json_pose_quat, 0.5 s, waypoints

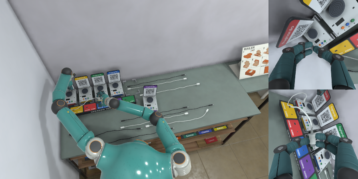R 499 368 186, 46 70 -54, 76 1 65, 12, tips 0 -16 129, 12 12 130, -12 12 130. L 556 637 182, 9 30 -95, -43 -85 -31, 0, tips 0 7 141, 12 -9 143, -12 -9 143. Base. Camera -253 -52 1388, 58 11 -80, 16 -99 -1
{"right": {"position": [0.499, 0.368, 0.186], "rotation": [0.026, -0.519, -0.709, -0.476], "gripper": 0.012, "thumb": [0.000, -0.016, 0.129], "index": [0.012, 0.012, 0.130], "middle": [-0.012, 0.012, 0.130]}, "left": {"position": [0.556, 0.637, 0.182], "rotation": [0.158, -0.961, 0.227, -0.012], "gripper": 0.000, "thumb": [0.000, 0.007, 0.141], "index": [0.012, -0.009, 0.143], "middle": [-0.012, -0.009, 0.143]}, "base": [0.000, 0.000, 0.000]}

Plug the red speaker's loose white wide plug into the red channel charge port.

{"right": {"position": [0.543, 0.351, 0.185], "rotation": [0.028, -0.517, -0.711, -0.476], "gripper": 0.000, "thumb": [0.000, -0.012, 0.127], "index": [0.012, 0.009, 0.129], "middle": [-0.012, 0.009, 0.129]}, "left": {"position": [0.576, 0.531, 0.224], "rotation": [-0.082, -0.990, 0.073, -0.083], "gripper": 0.018, "thumb": [0.000, 0.018, 0.146], "index": [0.012, -0.017, 0.147], "middle": [-0.012, -0.017, 0.147]}}
